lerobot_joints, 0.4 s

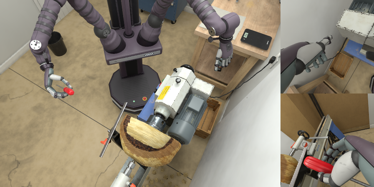R joints 61 -3 28 101 49 38 0, 550 -430 1227, 53 70 -48, 71 -68 -20, 22, tips 15 21 140, 23 58 140, 5 59 140, -12 56 136, -27 57 121. L joints -40 19 -59 88 -7 64 4, 510 414 1185, -42 -9 -91, -85 -32 42, 0, tips 71 -109 89, 23 -80 119, 5 -84 127, -13 -78 121, -31 -68 103. Torso joints 574. Camera 1102 -147 2053, -47 9 -88, 24 97 -3
{"right_j1.pos": 61.4, "right_j2.pos": -3.3, "right_j3.pos": 27.6, "right_j4.pos": 101.0, "right_j5.pos": 48.8, "right_j6.pos": 38.0, "right_j7.pos": -0.3, "right_grip.pos": 20, "right_thumb_x.pos": 15.0, "right_thumb_y.pos": 21.2, "right_thumb_z.pos": 139.5, "right_index_x.pos": 23.0, "right_index_y.pos": 58.1, "right_index_z.pos": 140.3, "right_middle_x.pos": 4.6, "right_middle_y.pos": 59.0, "right_middle_z.pos": 140.0, "right_ring_x.pos": -12.3, "right_ring_y.pos": 55.8, "right_ring_z.pos": 136.1, "right_little_x.pos": -27.1, "right_little_y.pos": 56.7, "right_little_z.pos": 121.0, "left_j1.pos": -39.9, "left_j2.pos": 19.0, "left_j3.pos": -59.1, "left_j4.pos": 87.6, "left_j5.pos": -7.4, "left_j6.pos": 64.4, "left_j7.pos": 4.1, "left_grip.pos": 0, "left_thumb_x.pos": 71.5, "left_thumb_y.pos": -109.0, "left_thumb_z.pos": 88.9, "left_index_x.pos": 22.6, "left_index_y.pos": -79.9, "left_index_z.pos": 119.4, "left_middle_x.pos": 4.6, "left_middle_y.pos": -83.8, "left_middle_z.pos": 126.5, "left_ring_x.pos": -12.8, "left_ring_y.pos": -77.5, "left_ring_z.pos": 120.5, "left_little_x.pos": -30.8, "left_little_y.pos": -67.7, "left_little_z.pos": 102.6, "t1.pos": 574.3}

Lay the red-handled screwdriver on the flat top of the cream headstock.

{"right_j1.pos": 58.4, "right_j2.pos": -4.2, "right_j3.pos": 34.7, "right_j4.pos": 102.9, "right_j5.pos": 40.7, "right_j6.pos": 28.8, "right_j7.pos": 32.2, "right_grip.pos": 7, "right_thumb_x.pos": 15.0, "right_thumb_y.pos": 59.7, "right_thumb_z.pos": 125.5, "right_index_x.pos": 18.8, "right_index_y.pos": 34.8, "right_index_z.pos": 129.6, "right_middle_x.pos": 5.0, "right_middle_y.pos": 48.3, "right_middle_z.pos": 134.4, "right_ring_x.pos": -11.0, "right_ring_y.pos": 50.3, "right_ring_z.pos": 133.8, "right_little_x.pos": -26.8, "right_little_y.pos": 54.2, "right_little_z.pos": 120.3, "left_j1.pos": -48.8, "left_j2.pos": 26.5, "left_j3.pos": -59.5, "left_j4.pos": 83.8, "left_j5.pos": -9.0, "left_j6.pos": 65.7, "left_j7.pos": 19.6, "left_grip.pos": 0, "left_thumb_x.pos": 71.8, "left_thumb_y.pos": -109.1, "left_thumb_z.pos": 89.4, "left_index_x.pos": 22.6, "left_index_y.pos": -79.9, "left_index_z.pos": 119.3, "left_middle_x.pos": 4.3, "left_middle_y.pos": -83.8, "left_middle_z.pos": 127.1, "left_ring_x.pos": -13.2, "left_ring_y.pos": -77.3, "left_ring_z.pos": 120.9, "left_little_x.pos": -30.8, "left_little_y.pos": -67.8, "left_little_z.pos": 102.5, "t1.pos": 574.4}
